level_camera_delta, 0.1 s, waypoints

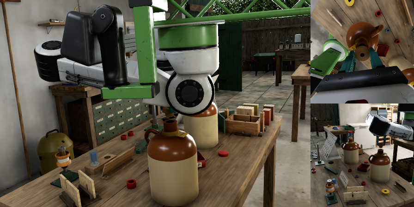R 28 230 877, 0 100 0, -47 0 88, 43. Base. Camera 551, -2 24 97, 100 8 0

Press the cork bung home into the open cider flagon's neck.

R500501502500501500488 B500500500
